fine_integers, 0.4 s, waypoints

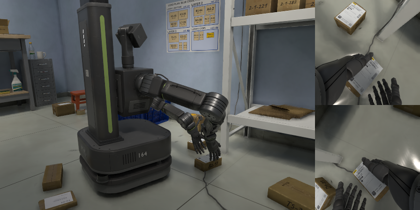R 435 -215 124, 25 83 -51, 34 -56 -75, 31, tips 57 74 72, 27 113 89, 5 121 93, -18 114 89, -40 96 77. L 436 -204 124, 26 -82 -51, -33 -57 75, 31, tips 58 -74 73, 27 -113 89, 4 -121 93, -18 -114 90, -39 -96 78. Base. Camera -473 -1145 673, 51 83 -22, 85 -53 -3
43485,-21540,12427,-21264,-2353,-4831,3080,5743,7378,7240,2724,11315,8878,467,12119,9312,-1825,11402,8922,-3999,9644,7700,43627,-20449,12404,21325,-2201,4886,3085,5784,-7370,7278,2735,-11315,8858,423,-12116,9302,-1829,-11446,8951,-3941,-9632,7793,0,0,0

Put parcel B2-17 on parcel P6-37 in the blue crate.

43457,-21504,7829,-21293,-2344,-4766,3075,5766,7366,7237,2718,11313,8881,466,12138,9343,-1831,11404,8918,-3899,9544,7800,43602,-20466,7822,21324,-2187,4899,3062,5799,-7357,7255,2735,-11214,8958,423,-11916,9502,-1828,-11546,8851,-4041,-9832,7593,-4,-15,-1
